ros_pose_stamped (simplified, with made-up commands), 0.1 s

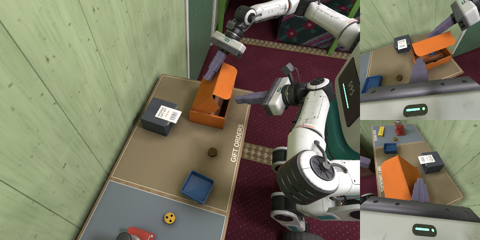R 578 -116 153, 39 63 -67, 85 -53 0, 0. L 448 -1 179, 76 -26 -59, -32 -95 0, 0. Base. Camera 494 585 842, 17 -56 -81, -97 -23 -4
right_pose: {position: {x: 0.5783, y: -0.1164, z: 0.1533}, orientation: {x: -0.799, y: -0.442, z: -0.355, w: 0.199}}
right_gripper: {position: 0.0000}
left_pose: {position: {x: 0.4479, y: -0.0012, z: 0.1795}, orientation: {x: 0.880, y: -0.147, z: 0.446, w: 0.073}}
left_gripper: {position: 0.0000}
base: {forward: 0.0000, left: 0.0000, turn_left: 0.000}

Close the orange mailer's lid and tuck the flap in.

right_pose: {position: {x: 0.5784, y: -0.1166, z: 0.1531}, orientation: {x: -0.799, y: -0.442, z: -0.355, w: 0.199}}
left_pose: {position: {x: 0.4594, y: -0.0282, z: 0.2011}, orientation: {x: 0.880, y: -0.220, z: 0.409, w: 0.100}}
left_gripper: {position: 0.0003}
